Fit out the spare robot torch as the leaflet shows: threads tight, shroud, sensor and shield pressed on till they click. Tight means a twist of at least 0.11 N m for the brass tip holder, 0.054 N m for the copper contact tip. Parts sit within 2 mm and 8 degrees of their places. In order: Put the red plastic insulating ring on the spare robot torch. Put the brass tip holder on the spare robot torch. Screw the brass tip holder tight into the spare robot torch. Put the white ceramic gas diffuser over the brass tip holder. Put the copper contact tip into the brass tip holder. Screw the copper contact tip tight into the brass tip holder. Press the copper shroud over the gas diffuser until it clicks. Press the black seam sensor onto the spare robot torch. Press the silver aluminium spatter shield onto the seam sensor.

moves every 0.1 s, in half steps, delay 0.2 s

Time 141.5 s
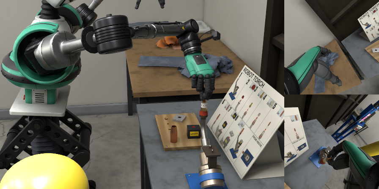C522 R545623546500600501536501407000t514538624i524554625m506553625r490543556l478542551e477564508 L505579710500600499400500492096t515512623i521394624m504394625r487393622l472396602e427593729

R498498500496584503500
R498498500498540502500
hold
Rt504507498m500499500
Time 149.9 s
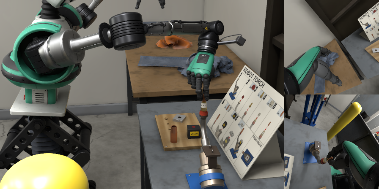C522 R545623546500600500458500409000t512539624i525552626m506553625r490543556l478542551e486565525 L505580710500600499400500492096t515512623i521394624m504394625r487393622l472396602e427592729

R498498498500496502500t503499499i499503499m500504500r500499504l501498503
R498498498500494500500t503494500i501510501m501508501r500498507l500499504
R496496499500490500500t503493501i501509500m501508501l500499503
R498498498500458500500t502493501i500508500m500506501r500499505l500500502e486482480
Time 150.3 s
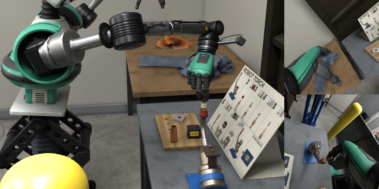C522 R545623546500600500459500409001t513538624i524554626m506555624r490542560l479540554e486565525 L505580710500600499400500492096t515512623i521394624m504394625r487393622l472396602e427592729

R500500500500416500500t500497500i499502499m500502500r500500502l500500502
R500500500500388502500r500500502
R498498500500380502500l500500502e446482419
R498498498502380500500
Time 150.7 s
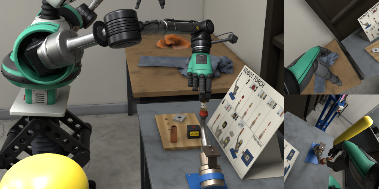C522 R545623546500600500497500400016t515531624i524563625m506562625r490540565l478540557e483562520 L505580710500600499400500492096t515512623i521394624m504394625r487393622l472396602e427593729

R498498498502380500500e432506409
R500500498502380500500l501500501
R500500498502378500500e427536416
R500500498502380500500
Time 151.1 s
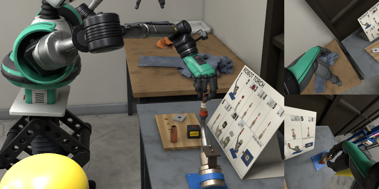C522 R545623546499600500573500431015t515532624i524562625m506562625r490540566l478540559e471561503 L505579710500600499400500492096t515512623i521394624m504394625r487393622l472396602e427593729

R502498498502384500500l500499501
R502500498502390500500
R504500497502398500500e476526478
R504500497502402502500
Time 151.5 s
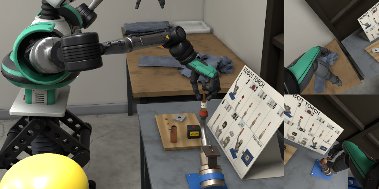C522 R545623546499600499600501497015t515532624i524562625m506562625r490540566l479539559e458569488 L505579710500600499400500492096t515512623i521394624m504394625r487393622l472396602e427593729

R504498497502402502500e514528501
R504500497504400501500e532542508
R502502498505394503500
R502502500503386504500
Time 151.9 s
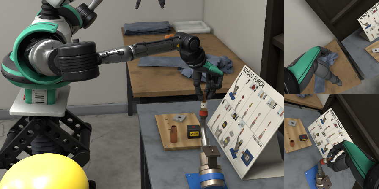C522 R545623546500600498578501563015t515532624i524562625m506562625r490540566l479539560e456574486 L505579710500600499400500492096t515512623i521394624m504394625r487393622l472396602e427593729

R500498502503380504500
R501498504503378504500
R501500504503378504500
R499500504503380504500e584498612
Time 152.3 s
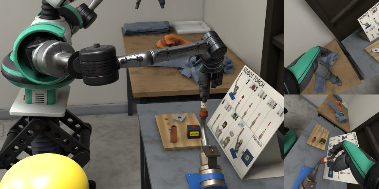C522 R546623545501600499502501600015t515532624i524562625m506562625r490540566l479539560e468579493 L505579710500600499400500492096t515512623i521394624m504394625r487393622l472396602e427593729

R499500504503404504500
R499496504500434502500
R498500500498454502500
R498500500498460502500e521494549
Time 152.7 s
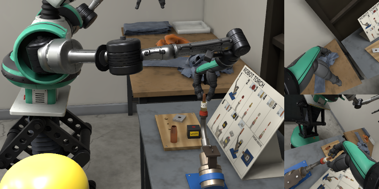C522 R546623546501600501434500575015t515532624i524562625m506562625r490540566l479539560e484580512 L505580710500600499400500492096t515512623i521394624m504394625r487393622l472396602e427592729

R498502502498462502500e518478550
R499500504498462500500e514460552
R500496500498470500500e507462546 Le498500500
hold
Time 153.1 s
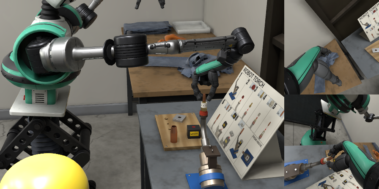C522 R546623546500600500416500554015t515532624i524562625m506562625r490540566l479539560e488578522 L505579710500600499400500492096t515512623i521394624m504394625r487393622l472396602e427593729

hold
hold
hold
hold
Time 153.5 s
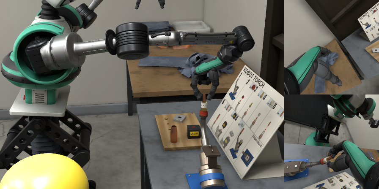C522 R546623546500600499411500545015t515532624i524562625m506562625r490540566l479539560e489574528 L505580710500600499400500492096t515512623i521394624m504394625r487393622l472396602e427593729

hold
Rt500504500i500495500m500495500
hold
Rt500504500i500495500m500495500
Rt500504500i500495500m500495500
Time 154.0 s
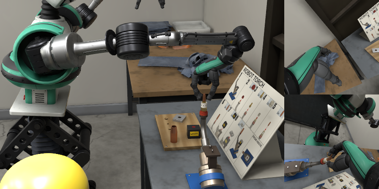C522 R546623546500600499411500545014t515532624i524561625m506561625r490540566l479539560e489574528 L505580710500600499400500492096t515512623i521394624m504394625r487393622l472396602e427593729

Ri500495500m500495500
Rt500499500i500494500m500495500
Rt500503499i499498499m500499499l500500499
Rt501508497i498497498m500499498r500500497l501501498
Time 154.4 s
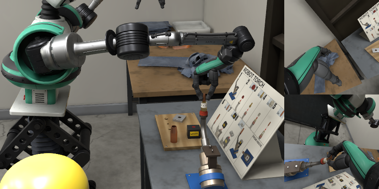C522 R546623546500600499411500545004t515536624i524556626m507554625r490540566l479539560e489574528 L505579710500600499400500492096t515512623i521394624m504394625r487393622l472396602e427593729

Rt501510497l501500497
Ri499496498m499498499r500500497l501501497
R498498500500530500500i499495498r500500497
R498498500500574500500t501507498r500500497l501500498e466504417
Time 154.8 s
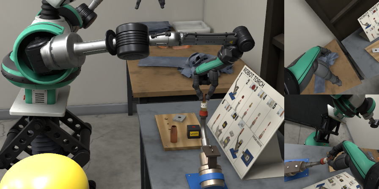C522 R546623546500600499411500545002t515537624i524555626m507553624r490540564l479539558e489574528 L505579710500600499400500492096t515512623i521394624m504394625r487393622l472396602e427593729

R498498498502608498500m500498499r500500497l500500498
R498498498502622498500
R498496498500624498500r500500497l500500498
R498496500500624500500
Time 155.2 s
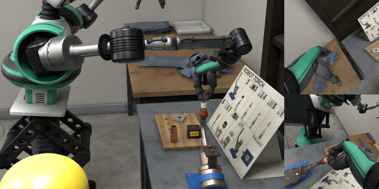C522 R546623545500600499437501578000t514538624i524555625m506551624r490540561l479540555e484574515 L505580710500600499400500492096t515512623i521394624m504394625r487393622l472396602e427593729

R498498500502622498500t503507498r500501498l500501498
R498498500502620498500e414488431
R498498502502612498500
R498498502502600498500r499501499l500501499
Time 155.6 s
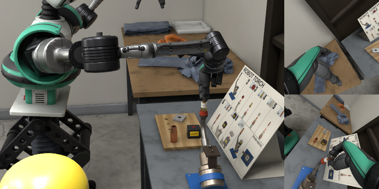C522 R546623545499600499517502598000t514538624i524555625m506551624r490540558l479540553e467573494 L505579710500600499400500492096t515512623i521394624m504394625r487393622l472396602e427593729

R498498502500592498500
R499498504498588498500e480490492
R499498504498590498500t504507498r500501499e497508496
R499498504500592498500e513520502
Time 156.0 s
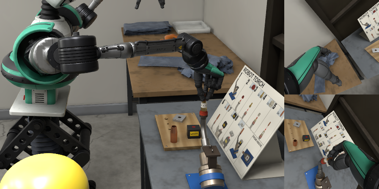C522 R545623545499600500578501563000t514538624i524555625m506551624r490541557l478541552e456570486 L505579710500600499400500492096t515512623i521394624m504394625r487393622l472396602e427593729

R500498502498604498500e531512514
R501498504498616498500
R501498504498622498500
R501498504498624498500e576458577
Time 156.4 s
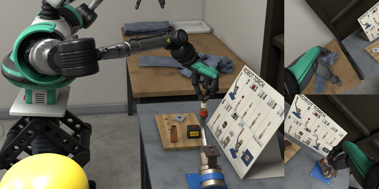C522 R545623545499600501599501513000t514538624i524555625m506551624r490542556l478542551e457572487 L505579710500600499400500492096t515512623i521394624m504394625r487393622l472396602e427593729

R503498504496624501500
R503498504496624501500e573464598
R500498502496622501500
R500496502496622501500e561496594
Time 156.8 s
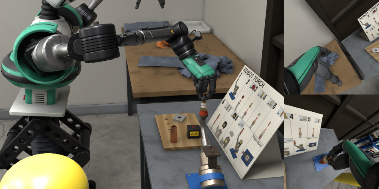C522 R545623546500600502576501435000t514538624i524555625m506552624r490542556l478542551e471566500 L505579710500600499400500492096t515512623i521394624m504394625r487393622l472396602e427593729

R500498502496624503500e550502592
R500498500498616502500
R500498500498576500500e526510552
hold
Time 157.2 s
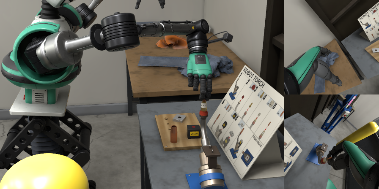C522 R545623546500600501490501400000t515539624i524555625m506551624r490542556l478542551e482564518 L505579710500600499400500492096t515512623i521394624m504394625r487393622l472396602e427592729

hold
R498498500500500500500
hold
hold
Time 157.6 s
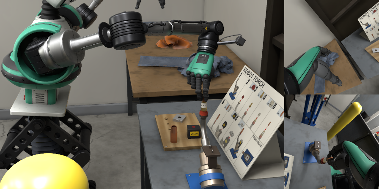C522 R545623546500600500458500409000t515539624i524555625m506551624r490542556l478542551e485565525 L505579710500600499400500492096t515512623i521394624m504394625r487393622l472396602e427593729

R498498500500498500500t502503499i499497499
R498496498500496500500t500499500i500499500m500500501
R498496498500494500500i500501500m500501500
R500498500500486500500t500499500i500502500m500502500
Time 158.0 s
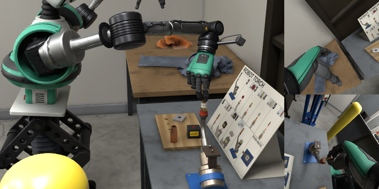C522 R545623546500600500458500409000t515539624i524556625m506551624r490542556l478542551e485565525 L505580710500600499400500492096t515512623i521394624m504394625r487393622l472396602e427593729

R500498500500452500500t500498500i500503500m500503500
R500498498500416500500t500497500i500503500m500504500
R499498496502394500500t500496500i500504500m500510501r500499504l500499501e459476434
R499500496502390500500m500511501l501497503
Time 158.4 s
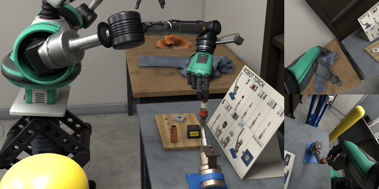C522 R545623546500600500472500404004t515536624i524558626m506552624r490542556l478542551e484564522 L505580710500600499400500492096t515512623i521394624m504394625r487393622l472396602e427593729

R500500498500388500500t500497500m500507501r500497504l501498505
R500500500500388500500i499501500m500502501r500499505l500499503e440506418
R502498500500388500500l500500502
R500500498502390500500r500501503l501499502
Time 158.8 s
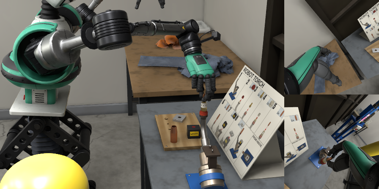C522 R545623546500600500545500411015t515533624i524562626m506563625r490540560l479539554e475561508 L505579710500600499400500492096t515512623i521394624m504394625r487393622l472396602e427592729

R500500498502390500500r500500502l501500502e433540427
R500500498502390500500r500500502
R502500500502392500500l500500502
R502502498502396502500e466530470
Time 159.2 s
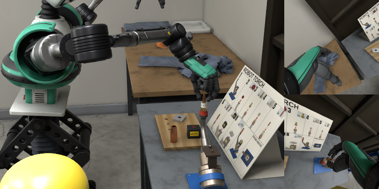C522 R545623546499600499595500468016t515531624i523562626m506563626r490540565l479538557e462566492 L505579710500600499400500492096t515512623i521394624m504394625r487393622l472396602e427592729

R504500497502400502500l500500501
R504498499504402501500
R502500500504402501500e521534504
R502500500504400501500
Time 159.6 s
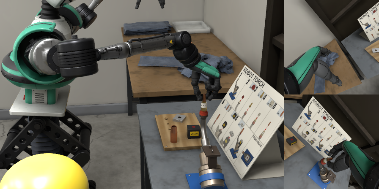C522 R545623546500600499592501540016t515531624i523562626m506563625r490540566l479539559e456572486 L505579710500600499400500492096t515512623i521394624m504394625r487393622l472396602e427592729

R500502500504414501500
R502498502504450499500
R500500500502482500500
R498498500
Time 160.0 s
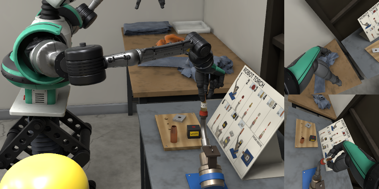C522 R546623546500600500548500588016t515531624i523562626m506563625r490540566l479539559e461577488 L505579710500600499400500492096t515512623i521394624m504394625r487393622l472396602e427593729

R498498500500500502500
hold
hold
hold
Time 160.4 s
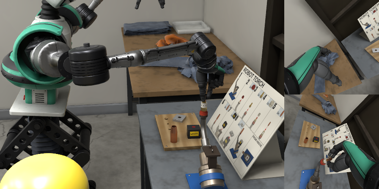C522 R546623546500600500540500591016t515531624i523562626m506563625r490540566l479539559e462578489 L505579710500600499400500492096t515512623i521394624m504394625r487393622l472396602e427593729

hold
Rt500503501i500495500m501495500
Ri500494500
Rt500504501i500494500m500494500
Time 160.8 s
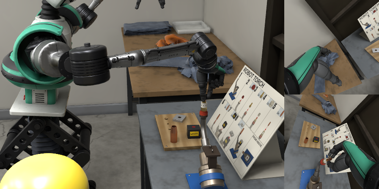C522 R546623546500600500541500591016t515531624i523562626m506563626r490540566l479539559e463578489 L505579710500600499400500492096t515512623i521394624m504394625r487393622l472396602e427593729

R500500500t500506500i500494500m500494500
Rt500501500i500494500m500494500
Rt500500499m500494499
R500500500500516500500t501510497i499496498m499498498
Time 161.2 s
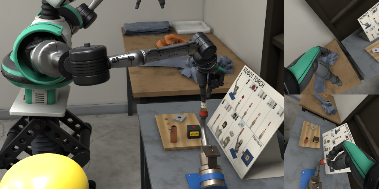C522 R546623546500600500541500591006t515534625i524555626m506555626r490540566l479539559e463578489 L505579710500600499400500492096t515512623i521394624m504394625r487393622l472396602e427593729

R500502500498552500500t502518494i499495497m499496497r500500497l500501498
R500500498498584500500t502520494i499495497m499496497l501500497
R500498500500598498500t502515495m500498498r500500497l501501497
R500498502500600498500t504516494i497492496m500497498r500500497l501501498
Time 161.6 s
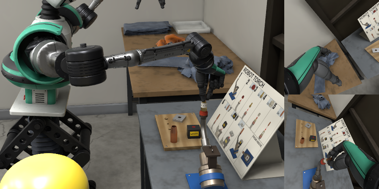C522 R546623545499600499560501580000t514537624i524553625m506551624r490540564l478539558e460578487 L505580710500600499400500492096t515512623i521394624m504394625r487393622l472396602e427593729

R503498504500602498500t505517494i497490496m500497498r500500497l501501498
R505498503500604498500t505519492m500495497r500500497l500500498
R504496501498606498500t505521492m500495498r500500497l500500498e536468530
R504496501498610498500l500500498
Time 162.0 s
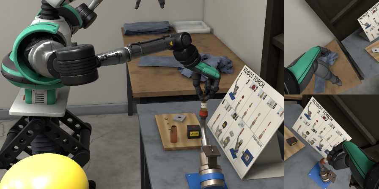C522 R545623545499600500597501523000t512539624i524553625m506550623r490540561l479540555e456576485 L505579710500600499400500492096t515512623i521394624m504394625r487393622l472396602e427593729

R504496501498614498500t506520492r500501498l500501498e564460559
R504498499498616498500
R504496499496614501500e572468582
R502496500496614501500r500501499l500501499
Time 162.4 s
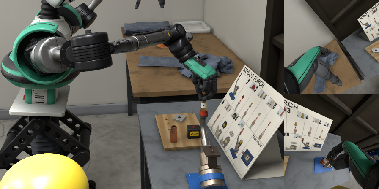C522 R545623545500600501586501450000t509540623i524551625m506551624r490540558l479541552e464570492 L505579710500600499400500492096t515512623i521394624m504394625r487393622l472396602e427592729

R502496498498616500500
R500498498498616500500e555494585
R500498498498616500500r499501499e544478591
R497496496498614500500t511517494i498496498m499491496e539486586
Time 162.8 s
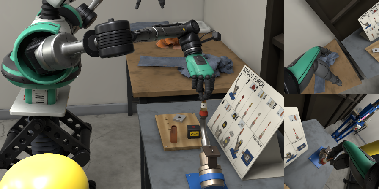C522 R545624546500600501525501403000t507542622i523548624m506553624r490541557l478542551e477566508 L505580711500600499400500492096t515512623i521394624m504394625r487393622l472396602e427593729

R498494498498588500500
R495496497
R495494497500512500500
R493494497
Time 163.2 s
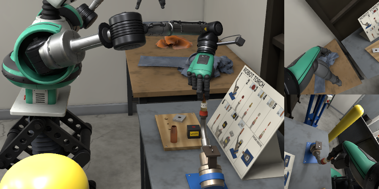C522 R546624546500600499459499409000t505546621i522545622m505554625r490542556l478542551e485565524 L505580711500600499400500492096t515512623i521394624m504394625r487393622l472396602e427593729

hold
Rt508510496m500492496
R493494497500498500500t502503499i500499500m500497499
R493494497500496500500t500499500i500501500m500500499
R493494497500494500500t500499500i500502500m500501500
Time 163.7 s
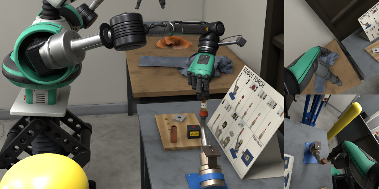C522 R546624546500600500458500409000t505545621i522545622m505555626r490542556l478542551e486566525 L505580710500600499400500492096t515512623i521394624m504394625r487393622l472396602e427593729

R494494499500484502500t501498500i500503500m500502500
R494494499500446502500t502498500i500504500m500502499e483480473
R494494499502408500500t505492502i502511502m500506500r500499502l500499501
R493494497502388500500t510489503i502516503m500507500l500498503
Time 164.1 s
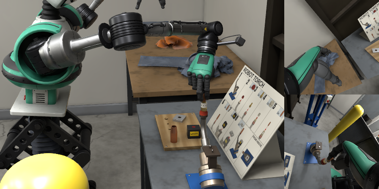C522 R546624545500600500466500406000t503543621i522546622m505557626r490542556l478542551e485565524 L505580710500600499400500492096t515512623i521394624m504394625r487393622l472396602e427593729

R495496495500384502500t513488503i502518503m501504500r500499506l501497504e446486419
R498500498500382502500t508494502i500512502r500499504l501499505
R500502500500382500500t503499501i500503501e433508413
R502500502502382500500t500501500i500498500r500500502l500500503
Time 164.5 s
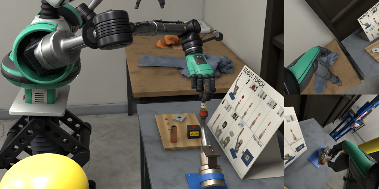C522 R545623545500600500540500408017t514531624i524563625m506563625r490541561l478539555e477561511 L505579710500600499400500492096t515512623i521394624m504394625r487393622l472396602e427592729

R500498502502382500500r500500502
R500496500502382500500i500498500r500500502l500500502e432538429
R500498498502384500500r500500502
R500500498502390500500r500500502
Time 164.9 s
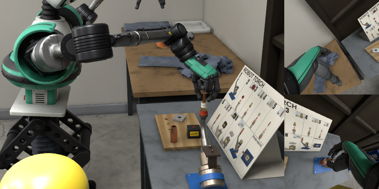C522 R545623546499600500594501466017t515531624i524563625m506563625r490540564l478539558e464565494 L505580710500600499400500492096t515512623i521394624m504394625r487393622l472396602e427593729

R502500500502398500500
R502500500502402500500
R502500500502402500500
R502500500504416499500e519528505
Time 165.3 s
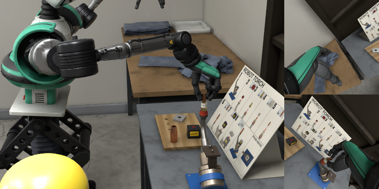C522 R545623546499600499592501539016t515531624i524562625m506563625r490540566l478539559e456572486 L505579710500600499400500492096t515512623i521394624m504394625r487393622l472396602e427593729

R502498500504450499500
hold
hold
hold
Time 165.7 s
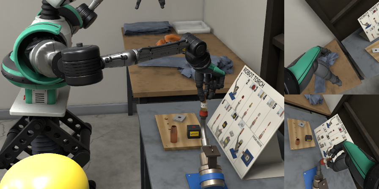C522 R546623545500600500564500577016t515531624i524562625m506563625r490540566l478539559e458577486 L505580710500600499400500492096t515512623i521394624m504394625r487393622l472396602e427593729

Rt500504500i500496500m500496500
Rt500505500i500495500m500495500
Ri500495500m500495500
Rt500499500i500495500m500495500
